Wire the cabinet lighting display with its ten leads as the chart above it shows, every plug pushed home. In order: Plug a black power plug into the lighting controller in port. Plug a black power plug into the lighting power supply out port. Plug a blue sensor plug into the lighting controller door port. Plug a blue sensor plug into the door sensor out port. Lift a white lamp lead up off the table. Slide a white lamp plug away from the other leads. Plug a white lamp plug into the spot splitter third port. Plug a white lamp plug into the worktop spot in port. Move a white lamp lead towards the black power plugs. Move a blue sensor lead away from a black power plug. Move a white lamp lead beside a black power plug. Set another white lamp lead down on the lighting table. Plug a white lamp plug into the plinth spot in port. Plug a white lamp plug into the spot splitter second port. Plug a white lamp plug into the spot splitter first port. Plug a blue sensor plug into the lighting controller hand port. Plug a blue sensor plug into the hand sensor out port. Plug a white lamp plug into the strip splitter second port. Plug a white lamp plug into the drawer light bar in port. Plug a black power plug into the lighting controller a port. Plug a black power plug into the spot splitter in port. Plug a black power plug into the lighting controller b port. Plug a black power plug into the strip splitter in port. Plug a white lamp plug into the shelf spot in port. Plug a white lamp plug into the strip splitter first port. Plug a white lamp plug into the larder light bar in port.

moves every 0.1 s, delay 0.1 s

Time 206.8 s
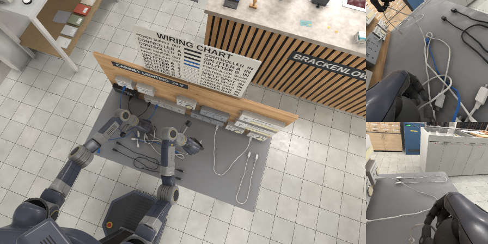C572 R519813318538587532565500424000t518538606i519550608m507545563r490543556l478542551e477793249 L438846344500600500403500525000t517465607i519443608m506457574r490460566l478461560e367783295

Lt500497499i500505499
Lt500497500i501505499
Lt500497499i501505498
Lt500496500
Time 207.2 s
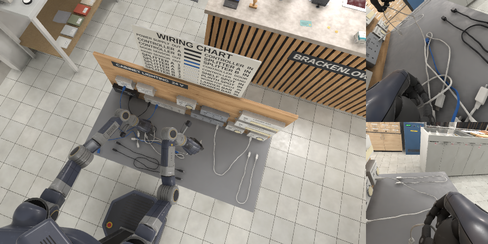C572 R519813318538587532565500424000t518538606i519550608m507545563r490543556l478542551e477793249 L438846344500600500403500525000t518463607i519448609m506457574r490460566l478461560e367783295

Lt500500499i500501499
Lt500497498i500504498r500500499l501500499
Lt500494497i501506496m500500497r500500497l501500497
Lt501493497i502507496
Lm500500497r500500497
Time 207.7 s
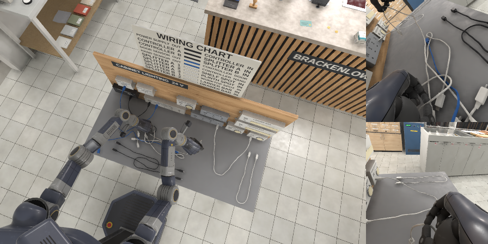C572 R519813318538587532565500424000t518538606i519550608m507545563r490543556l478542551e477793249 L438846344500600500403500525000t518463607i519449608m506457572r490460564l479461558e367783295

Li501506496m500500497r500500497l500500498
Lm500500497r500500497l501500498
Lm500500497r500500497l501499498
Lm500500497r500500497l500499498
